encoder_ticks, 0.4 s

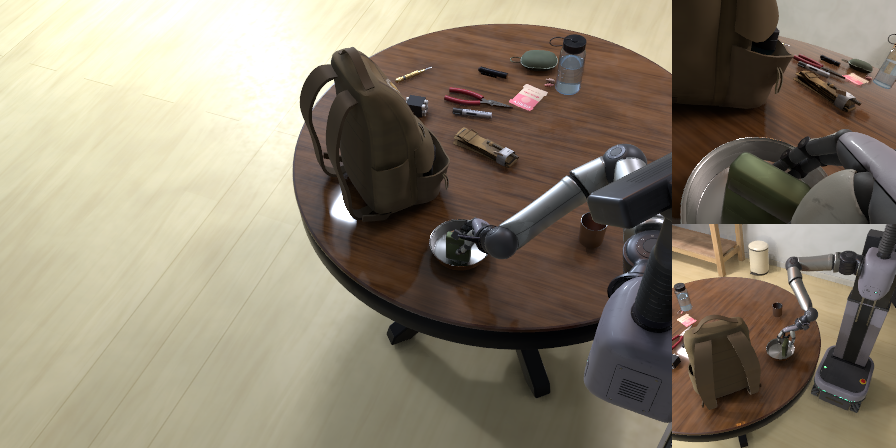R joints 79 72 71 118 24 79 -23, 485 -312 834, 52 8 -85, 16 -99 1, 44, tips 13 11 104, 20 68 105, 5 68 105, -9 34 55. Torso joints 759. Camera 96 790 2268, 37 -55 -75, -89 -45 -11
2952,2869,2857,3394,2323,2948,1789,44,13,11,104,20,68,105,5,68,105,-9,34,55,759

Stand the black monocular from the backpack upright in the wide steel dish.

3034,2992,2886,3504,2373,2980,1697,44,13,11,104,20,68,105,5,68,105,-9,34,55,759
